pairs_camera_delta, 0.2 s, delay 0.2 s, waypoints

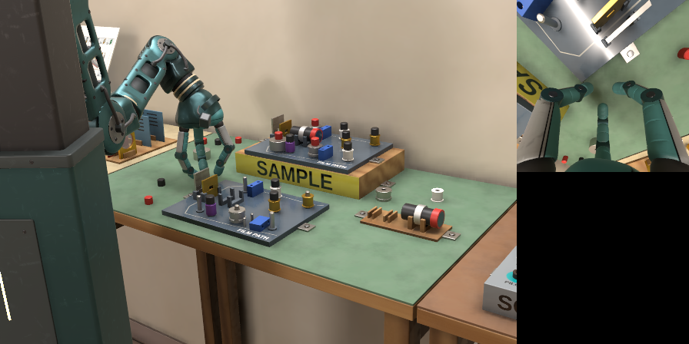R -108 -7 1327, 9 95 30, -95 -1 30, 35, tips 0 -26 152, 22 13 152, -22 13 153. Base. Camera 480, -6 -94 -35

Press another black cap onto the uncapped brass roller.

position x=+0 y=-8 z=+1 rotation rx=+0.0 ry=+0.6 rz=+0.0 grip=+1 thumb thumb_x=+0 thumb_y=+0 thumb_z=+0 index index_x=+0 index_y=+1 index_z=+0 middle middle_x=-1 middle_y=+0 middle_z=-1 | base forward=+0 left=+0 turn_left=+0.0
